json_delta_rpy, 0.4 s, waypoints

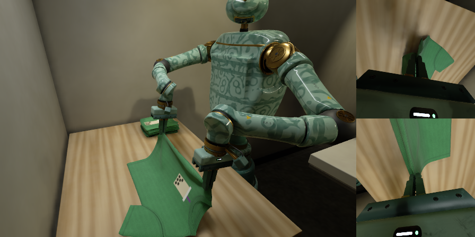R 450 -9 142, 13 1 -99, 99 3 13, 4. L 435 377 143, 13 0 -99, 99 3 13, 4. Base. Camera 693 755 560, -36 -84 -40, -92 39 0

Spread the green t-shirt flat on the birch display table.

{"right": {"position": {"x": -1.9, "y": 1.2, "z": -0.2}, "rotation": {"roll": -0.1, "pitch": 0.0, "yaw": 0.0}, "grip": 0.00}, "left": {"position": {"x": -2.2, "y": 1.1, "z": -1.4}, "rotation": {"roll": 0.0, "pitch": -0.2, "yaw": 0.0}, "grip": 0.05}, "base": {"forward": 0.0, "left": -0.1, "turn_left": 0.0}}
